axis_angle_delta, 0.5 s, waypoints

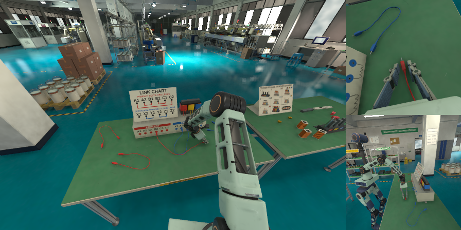R 631 -55 29, 24 -51 -83, -90 -43 1, 28. Base. Camera 6 143 752, 79 7 -61, 9 -100 0

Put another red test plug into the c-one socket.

position: 0.0 0.0 -0.9; rotation: 0.15 -0.48 0.86 0.3; gripper: 0.0
